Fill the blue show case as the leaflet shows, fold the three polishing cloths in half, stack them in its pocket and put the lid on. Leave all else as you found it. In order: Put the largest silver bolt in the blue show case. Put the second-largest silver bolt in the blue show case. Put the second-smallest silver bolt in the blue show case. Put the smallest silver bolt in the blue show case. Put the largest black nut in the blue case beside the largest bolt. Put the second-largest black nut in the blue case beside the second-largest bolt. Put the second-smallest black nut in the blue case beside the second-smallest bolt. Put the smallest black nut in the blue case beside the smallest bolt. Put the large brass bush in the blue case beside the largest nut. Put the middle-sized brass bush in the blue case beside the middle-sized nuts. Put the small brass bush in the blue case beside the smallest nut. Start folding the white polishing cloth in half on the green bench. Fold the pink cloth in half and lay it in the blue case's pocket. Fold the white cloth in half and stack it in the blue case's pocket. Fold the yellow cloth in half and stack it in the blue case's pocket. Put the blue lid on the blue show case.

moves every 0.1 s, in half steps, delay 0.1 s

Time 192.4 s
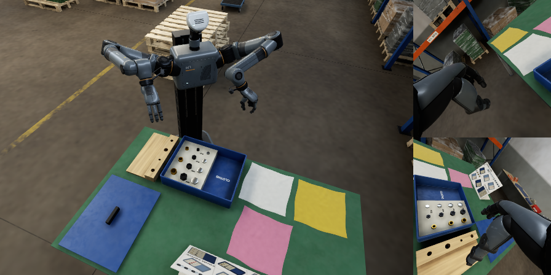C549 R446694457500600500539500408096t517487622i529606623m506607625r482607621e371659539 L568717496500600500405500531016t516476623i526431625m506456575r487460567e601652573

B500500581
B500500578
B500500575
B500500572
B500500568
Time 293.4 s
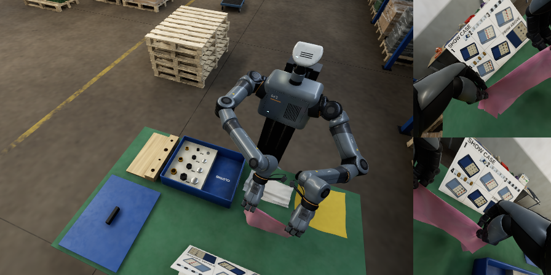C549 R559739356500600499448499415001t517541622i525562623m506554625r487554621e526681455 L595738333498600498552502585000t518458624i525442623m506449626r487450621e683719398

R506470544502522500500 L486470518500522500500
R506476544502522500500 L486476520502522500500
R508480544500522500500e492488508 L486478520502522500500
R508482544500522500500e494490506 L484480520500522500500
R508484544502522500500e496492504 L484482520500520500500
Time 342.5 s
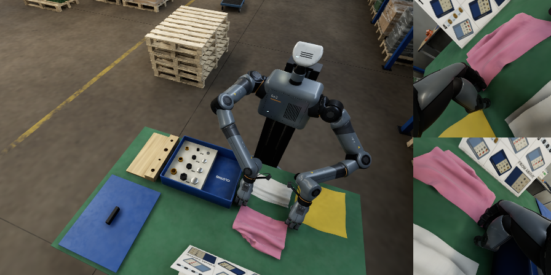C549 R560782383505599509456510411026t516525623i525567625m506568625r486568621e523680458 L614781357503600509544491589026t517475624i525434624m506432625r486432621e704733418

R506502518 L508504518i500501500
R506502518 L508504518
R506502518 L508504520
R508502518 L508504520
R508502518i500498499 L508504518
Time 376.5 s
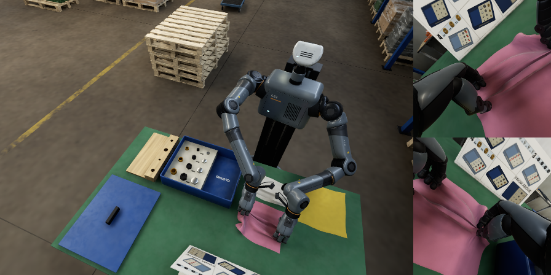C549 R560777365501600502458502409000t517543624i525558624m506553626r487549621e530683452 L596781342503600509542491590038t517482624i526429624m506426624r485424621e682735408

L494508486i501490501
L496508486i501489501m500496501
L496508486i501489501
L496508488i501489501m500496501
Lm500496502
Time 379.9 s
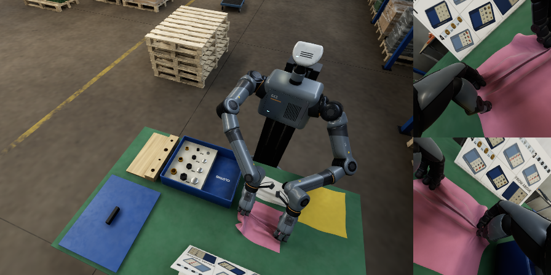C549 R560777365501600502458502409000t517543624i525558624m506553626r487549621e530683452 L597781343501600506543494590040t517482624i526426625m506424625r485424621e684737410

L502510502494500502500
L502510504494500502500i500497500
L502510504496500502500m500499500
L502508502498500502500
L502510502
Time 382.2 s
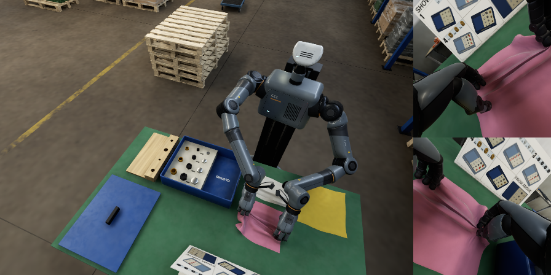C549 R560777365501600502458502409000t517543624i525558624m506553626r487549621e530683452 L597781343499600500543501590038t517481624i526427625m506426625r485428621e686738412

Lt501489498i500503499m500502499
Lt502479495i499507498m500503498r500504500
Lt503473492i499510497m500505498r500505500
hold
L502508500t502488496
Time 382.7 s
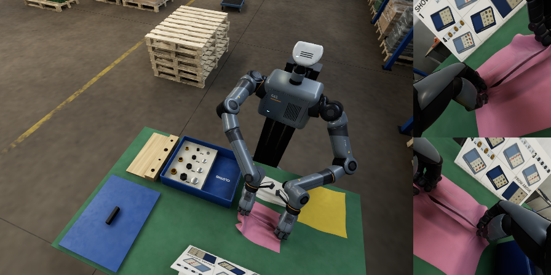C549 R560778365501600502458502409000t517543624i525558624m506553626r487549621e530683452 L597782343499600500543500590004t518459619i525440623m506437623r486438621e686738412

L504506506i500505499m500502500r500502500
Lt500497500i500505499m500502500r500502500
L504506504t500499500r500502500
Lt500502502i500503500r500503500
L504506504t499505503i500501500m500500501
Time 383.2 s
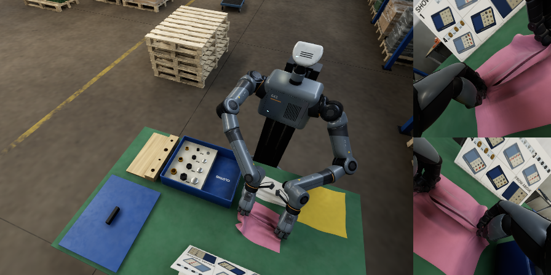C549 R560778365501600502458502409000t517543624i525558624m506553626r487549621e530683452 L597782344498600500543501590000t518453618i525442623m506441623r486441621e687738412

L504506506t499507503i500500501r500502500
Lt499506502r500502500
Lt500505502i500500501
Lt500504501
Lt500503501m500500501r500501500
Lt500503501
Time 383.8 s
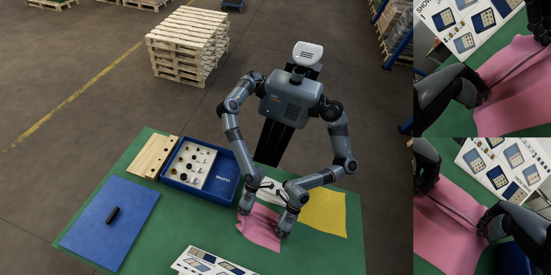C549 R560778365501600502458502409000t517543624i525558624m506553626r487549621e530683452 L597781344498600500543501590005t517462622i525441624m506440624r487444621e687738413

Li500499500
hold
Lt500499500i500501500m500501500
Lt500495499i500504499m500502499
L502508502t500494498
L502506502i500504498m500502499r500501500
hold
Li500504499m500501500
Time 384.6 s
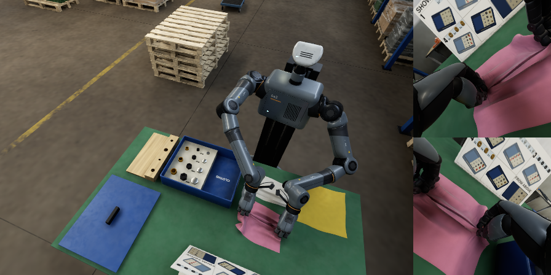C549 R560778365501600502458502409000t517543624i525558624m506553626r487549621e530683452 L597781344498600500543501590000t517457621i524443623m506442623r487445621e687738413

hold
L502506504
hold
hold
Lt500499500
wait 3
L502502502m500501500r500501500
L502504502
L502504502
L502502502t500499500
hold
Li500503499
L502500502t500499500
L502498502m500501500
hold
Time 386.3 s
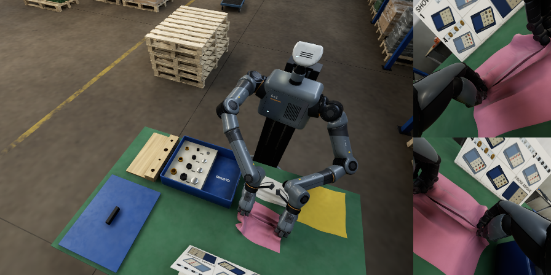C549 R560778365501600502458502409000t517543624i525558624m506553626r487549621e530683452 L598781345499600500543500590000t517456621i524444623m506443624r487446621e687738413

L500496500t500498500r500501500
L500494500i500503500
L500492500m500501500
L500490502t501497499r500501500
L500490502i500504499m500502500r500502500
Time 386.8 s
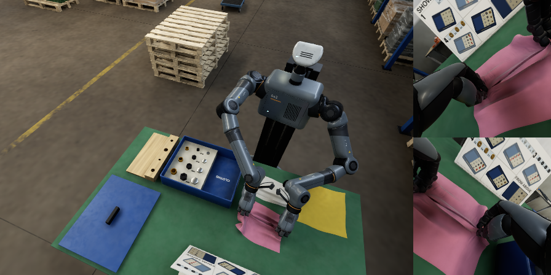C549 R560778365501600502458502409000t517543624i525558624m506553626r487549621e530683452 L598780345499600500543500590000t517456622i524445624m506444624r487447621e687738413

L500490500t501496499
L500490500
L500492502
L500494502t501495498i500504498m500502499
Lr500499500
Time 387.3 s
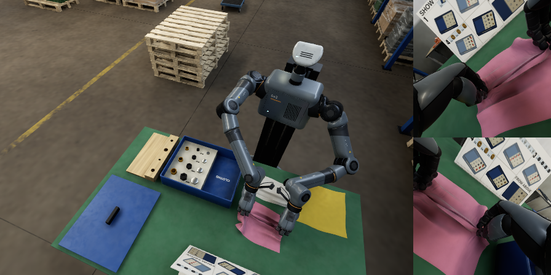C549 R560778365501600502458502409000t517543624i525558624m506553626r487549621e530683452 L598778345499600500543500590000t517456622i524445624m506446624r487449621e688737412

Li500504499
Lm500501500
L500498500t501501501i500502500m500500501
Lt500502501i500501500m500499501
L500496500t500501500
L500494502t500499500i500502500m500501500
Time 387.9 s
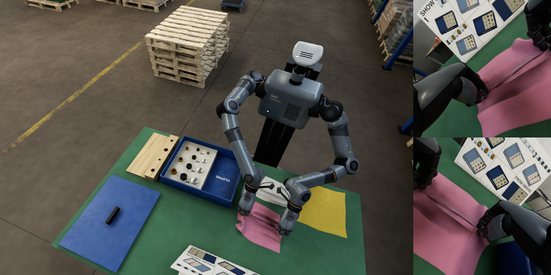C549 R560778365501600502458502409000t517543624i525558624m506553626r487549621e530683452 L598777345499600500543500590000t517458623i524445625m506446624r487448621e688737412

L500494502t501496499i500503499
L500494502t501493498i500505498m500502499
L500492502t501497499i500503499
L500492500t501499500i500501500m500501500
L500494500
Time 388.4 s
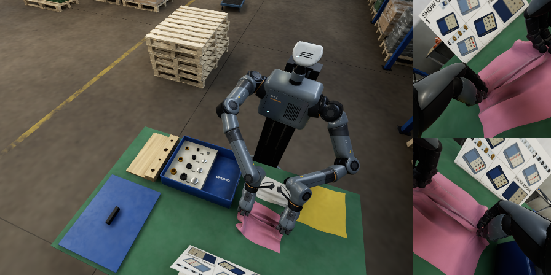C549 R560778365501600502458502409000t517543624i525558624m506553626r487549621e530683452 L598775345499600500543500590000t516457623i524446625m506447624r487448621e688737412

L502494502i500502499
hold
L500500500
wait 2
L502500504502500500500
L502500510504500498500t500499500i500501500m500500499r500499500
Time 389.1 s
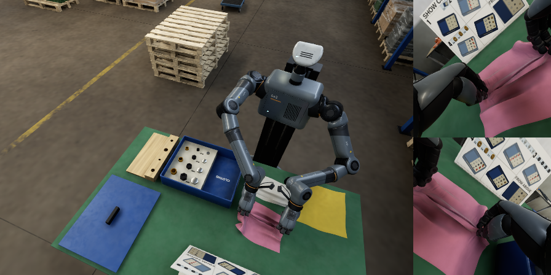C549 R560778365501600502458502409000t517543624i525558624m506553626r487549621e530683452 L598774345499600500543500590000t517458623i524446624m506447625r487448621e688737412

L504500514504500496500t500503500i500498500m500497500r500496500
L504500518506500496500t500507500i500496500m500495500r499493500
L504502520508500496500t500507500i500496500m500495500
L504502522508500496500i500497500m500497500
L506502524510500496500
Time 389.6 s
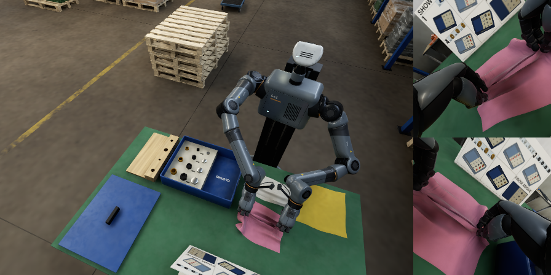C549 R560778365501600502458502409000t517543624i525558624m506553626r487549621e530683452 L599775350502600505543494590004t517463623i524443625m506442624r486442621e688736412

L506502526510500496500i500499500
L506502526510500496500
L506504526510500494500
L504506520508500494500
L502512516508500496500
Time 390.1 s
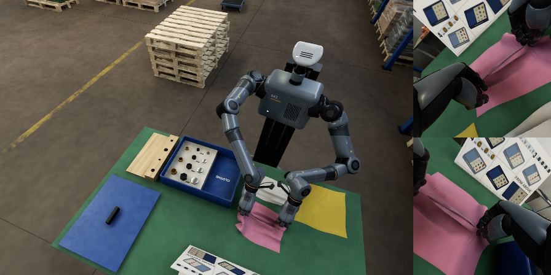C549 R560778365501600502458502409000t517543624i525558624m506553626r487549621e530683452 L601776357506599514542485589008t516465623i525441625m506441624r486441621e689737412

L500516510
L500516504
L500514502502500500500
L500510502
L500506502
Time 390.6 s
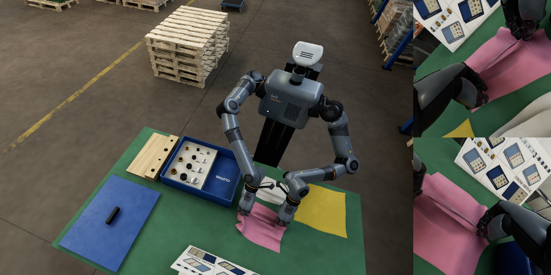C549 R560778365501600502458502409000t517543624i525558624m506553626r487549621e530683452 L601779359508598518542480589008t516465623i525441625m506441624r486441621e689738413

hold
hold
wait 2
L502502500m500499501
L502504500
L500506500
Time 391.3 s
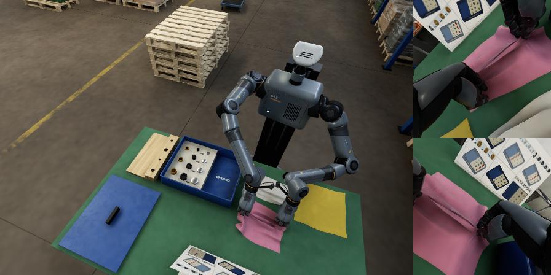C549 R560778365501600502458502409000t517543624i525558624m506553626r487549621e530683452 L601780360508598519542480589008t516465623i525441625m506441624r486441621e689738413

L500506504
L502508506
L504508510m500500499
L504506514
L506508516
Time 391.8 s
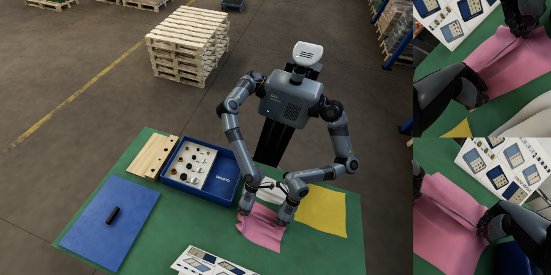C549 R560778365501600502458502409000t517543624i525558624m506553626r487549621e530683452 L601781360507598518542481589008t516465623i525440625m506441625r486441621e689738414

L506506518
L508506520m500500501
L508506522i500503500
L508504522
L508504522i500504500
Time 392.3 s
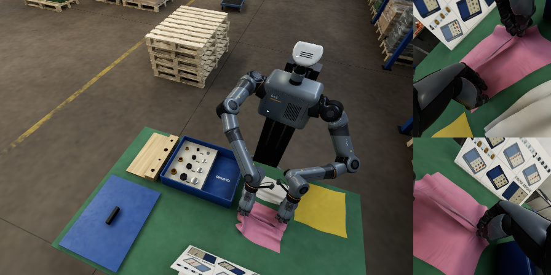C549 R560778365501600502458502409000t517543624i525558624m506553626r487549621e530683452 L603780364507598518542481589009t516465623i525439625m506441625r486441621e692739416

L508504520i500504499
L508504520
L506502520
L506502518i500501499
L506502518
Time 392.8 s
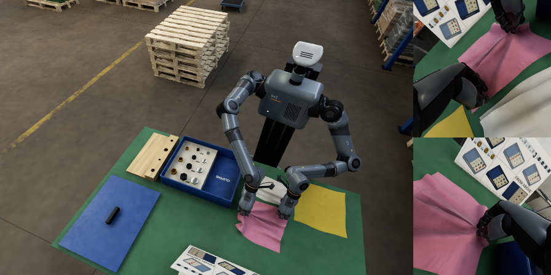C549 R560778365501600502458502409000t517543624i525558624m506553626r487549621e530683452 L605781369508598518542480589007t516465623i524443625m506441625r486441621e694739418

L508502518
L506502518i500498500m500500499
L506502516i500498501
L506502514i500498501
L504504512
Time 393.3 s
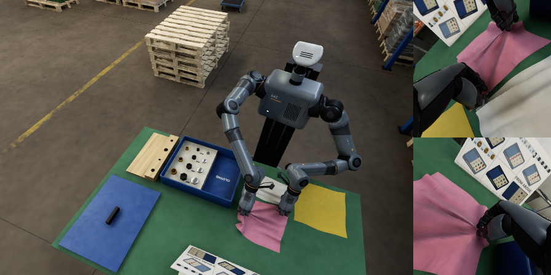C549 R560778365501600502458502409000t517543624i525558624m506553626r487549621e530683452 L606781373508598518542480589008t516465623i525441624m506441624r486441621e697740420

L504504510m500500501
L502506508
L502506506i500502499
hold
Li500503499
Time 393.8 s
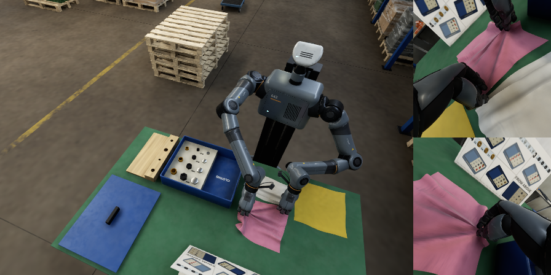C549 R560778365501600502458502409000t517543624i525558624m506553626r487549621e530683452 L607780375507598518542481589009t516465623i525439625m506441625r486441621e698740421

L500504504
hold
Li500503500
hold
L500498500t500507501i500496500m500493500r499493500
L500494500t500512501i501488500m500488500r499491499
L498486498t500516500i502480499m500485499r499486500
L498478496t500512500i501486500m500489500r499489500
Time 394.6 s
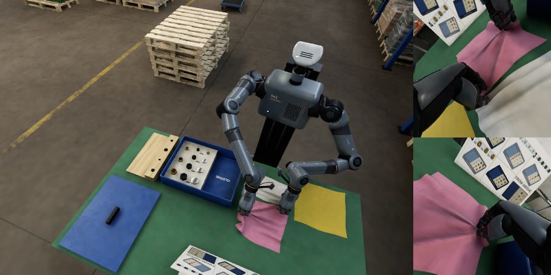C549 R560778365501600502458502409000t517543624i525558624m506553626r487549621e530683452 L607780375508598519542480589019t516471624i525436625m506435625r486435621e698740421

L496478490498500500500i501494500r499492500
L492484480496500502500
L488490470496500502500i500501500m500499500
L486496464494500502500
L484500462492500504500
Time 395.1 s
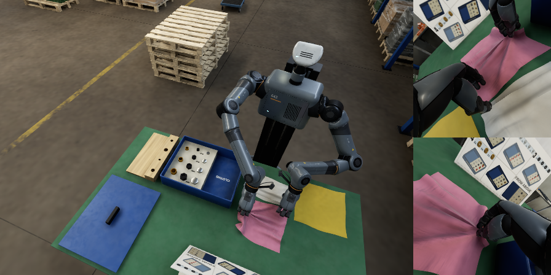C549 R560778365501600502458502409000t517543624i525558624m506553626r487549621e530683452 L605776371507598517542482589043t516483624i526423625m506424625r485424621e696739418

L484500460492500504500
L484500460492500504500
L484500460492502504500
L484502460492500504500
L484500460492500504500
